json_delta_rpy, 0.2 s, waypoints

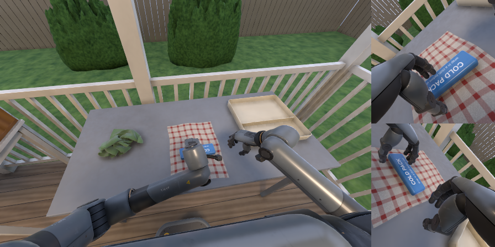R 409 -293 912, -1 1 -100, 88 48 -1, 35, tips 17 21 123, 26 73 125, 6 73 124, -15 73 121. L 434 -99 867, 0 -2 -100, -100 7 -1, 71, tips 17 -3 124, 27 -89 125, 6 -92 125, -16 -90 121. Base. Head -8 50. Camera 127 -12 1476, 64 -9 -77, -14 -99 0

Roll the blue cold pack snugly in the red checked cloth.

{"right": {"position": {"x": -23.0, "y": 39.8, "z": -31.5}, "rotation": {"roll": -0.3, "pitch": 0.1, "yaw": -7.1}, "grip": 0.39, "thumb": {"thumb_x": 0.1, "thumb_y": -0.9, "thumb_z": 0.0}, "index": {"index_x": 0.0, "index_y": 0.8, "index_z": 0.0}, "middle": {"middle_x": 0.0, "middle_y": 1.5, "middle_z": 0.0}, "ring": {"ring_x": 0.1, "ring_y": 1.3, "ring_z": 0.0}}, "left": {"position": {"x": -35.3, "y": 28.2, "z": -9.8}, "rotation": {"roll": 0.0, "pitch": 0.5, "yaw": -3.5}, "grip": 0.59, "thumb": {"thumb_x": 0.0, "thumb_y": -8.1, "thumb_z": -0.5}, "index": {"index_x": -0.5, "index_y": 5.0, "index_z": 0.0}, "middle": {"middle_x": 0.0, "middle_y": 8.7, "middle_z": 0.0}, "ring": {"ring_x": 0.9, "ring_y": 6.2, "ring_z": 0.0}}}
